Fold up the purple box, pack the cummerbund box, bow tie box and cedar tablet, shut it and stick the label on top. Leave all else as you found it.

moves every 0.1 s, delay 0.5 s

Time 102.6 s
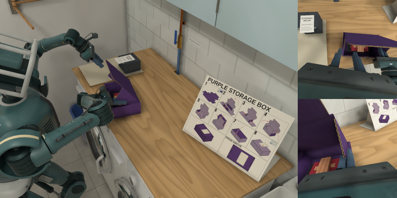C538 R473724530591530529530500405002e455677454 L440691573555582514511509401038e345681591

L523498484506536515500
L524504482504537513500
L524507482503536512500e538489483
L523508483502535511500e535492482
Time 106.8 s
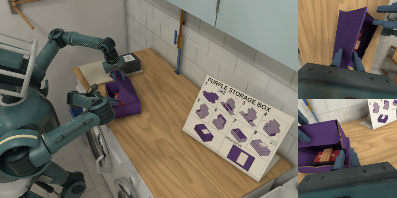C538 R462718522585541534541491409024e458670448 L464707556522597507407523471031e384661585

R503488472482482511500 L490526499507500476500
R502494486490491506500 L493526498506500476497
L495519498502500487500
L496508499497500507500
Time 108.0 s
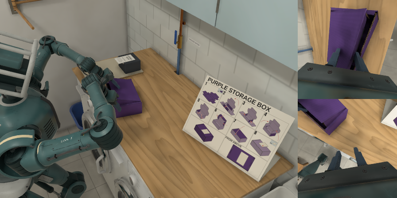C538 R463706494535589528591475467040e467657407 L457722554551585514418553477044e368672591

L494515498
L496516499
L497514500
L499512500
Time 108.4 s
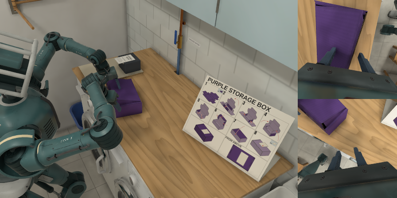C538 R463707494535589528591475467040e467657407 L453722553521597506406522473070e377667589

L499509500
hold
hold
hold
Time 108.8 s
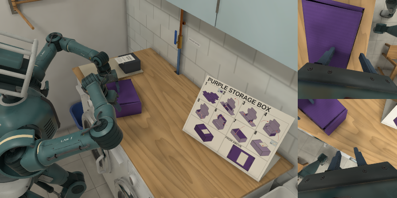C538 R463707494535589528591475467040e467657407 L451727552514599504405515473077e378668589

L499487502500500502483
L499471506500499501460e494489499
L499465524502498495500
L496473542503497490500
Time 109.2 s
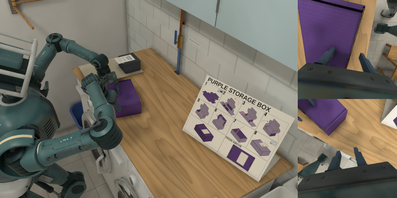C538 R463706494535589528591475467040e467657407 L450729552515599504405516473077e378669589

L494484555504496488500
L495490558505496488500
L495493558506496487500
L495493559506496487500
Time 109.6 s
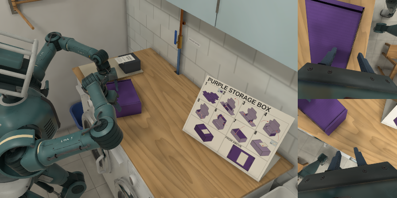C538 R463707494535589528591475467040e467657407 L450721554515599504405516472061e377667589

L494493560505496487500
L495493559505496487500
R500500500 L495493559505496487500
L494493559505496487500
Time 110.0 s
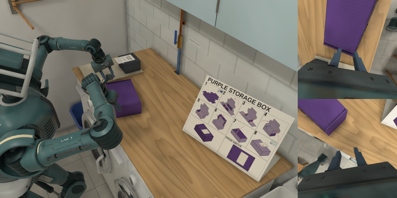C538 R463707494535589528591475467040e467657407 L448715577531594512411533469037e361673592

L494494559505495487500
L497498557505495487500
L505512549504497490500
L513527538503498493500
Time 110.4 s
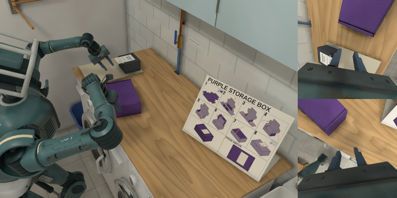C538 R463707494535589528591475467040e467657407 L445712602547586521421552467037e347682591

L517533524
L516529512
L510517503
L504507500
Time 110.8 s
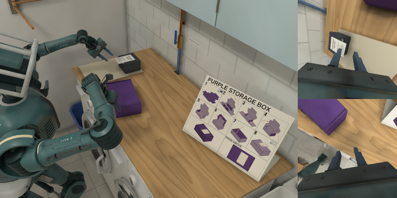C538 R463706494535589528591475467040e467657407 L443710626560574530434567467037e339687589

hold
hold
L508501505
L516502510
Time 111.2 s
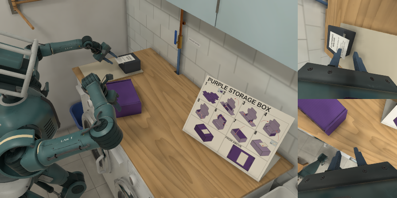C538 R463706494535589528591475467040e467657407 L449722635563571532437570468037e343685590

L519503511
L515501508501500500497
L508498504
L502495501500500499489
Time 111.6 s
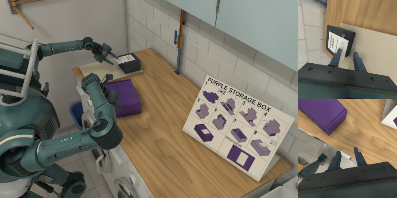C538 R463706494535589528591475467040e467657407 L449723635563571532437570468037e344685591

L499494500
L500494500500499499486
L499497500
L500497500500500500486
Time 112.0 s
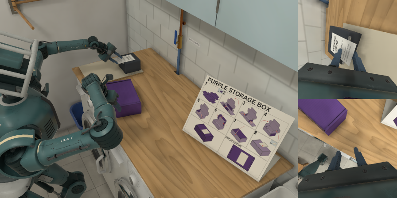C538 R463707494535589528591475467040e467657407 L456724639563571532437570468034e352682592

L500497500
L500497500
hold
L500498500
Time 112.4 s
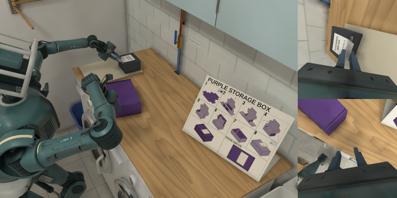C538 R463706494535589528591475467040e467657407 L455721639563571532437571468012e351682592

L501487501
L503473502500500501500
L504456502498500506500
L501451498495500512500
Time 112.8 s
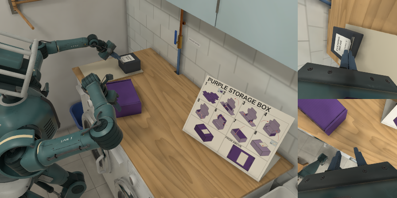C538 R463706494535589528591475467040e467657407 L456720639563570532437571468000e352682592

L501454482492501515500
L502464466492502515500e526474496
L505479452495503511500
L508492445498503505500
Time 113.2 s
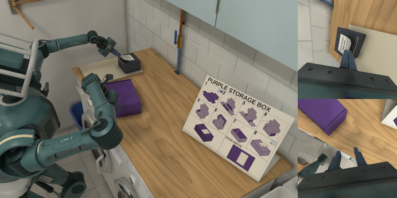C538 R463706494535589528591475467040e467657407 L456713640562572532436570467000e352681592

L510501441500504501500
L511501441500504500500
L511501441500504500500
L511501441500504500500e508492498
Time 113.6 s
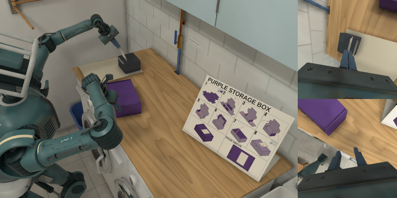C538 R463707494535589528591475467040e467657407 L457697633549584523424554463000e364672592

L511501441499504500500
L511501441499504500500
L511502441499504500500
L511501441500504500500
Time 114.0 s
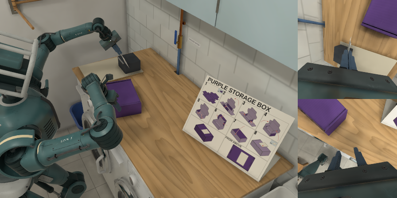C538 R463706494535589528591475467040e467657407 L461695606546587520420550466000e364671591

L511501441500504500500e524483491
L510504445500504500500
L507511459
L504518476499502500500
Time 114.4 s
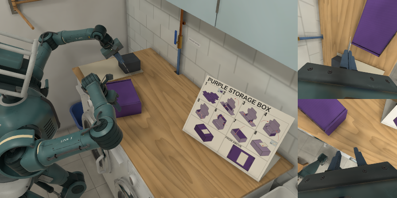C538 R463706494535589528591475467040e467657407 L466696581547587517418550471000e369667590

L502514490
hold
hold
hold
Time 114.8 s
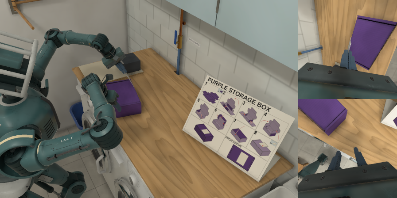C538 R463706494535589528591475467040e467657407 L471697558548586515417550475000e379661587

hold
hold
hold
hold
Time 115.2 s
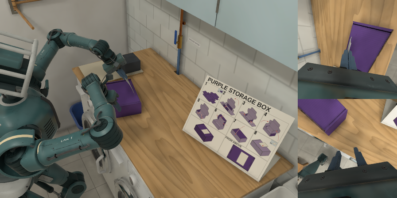C538 R463707494535589528591475467040e467657407 L472701553548587514417550476000e382662586

L501505502
L501510502
L500510502
L499507500
L495507498
L490509497
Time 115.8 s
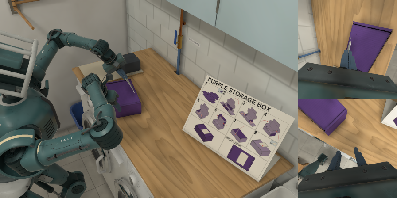C538 R463707494535589528591475467040e467657407 L472701554548587514417550476000e382662586

L485512496
L482516495
L483520495
L485522496
